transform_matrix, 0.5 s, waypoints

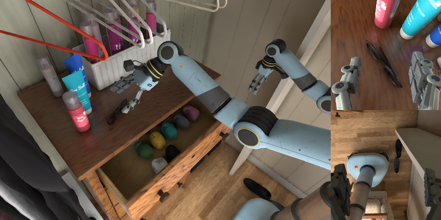R 516 -241 1099, 0 0 -100, 0 -100 0, 104. L 724 454 1325, 35 67 -66, 93 -31 18, 75. Camera 269 701 1837, 47 -48 -75, -70 -72 2
right matrix: 1.000 0.000 0.001 0.516 0.000 -1.000 0.000 -0.241 0.001 0.000 -1.000 1.099; gripper: 0.104
left matrix: 0.085 0.934 0.348 0.724 0.678 -0.310 0.667 0.454 0.730 0.179 -0.659 1.325; gripper: 0.075

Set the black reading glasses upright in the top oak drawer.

left matrix: 0.151 0.924 0.351 0.745 0.829 -0.311 0.464 0.471 0.538 0.221 -0.813 1.279; gripper: 0.081
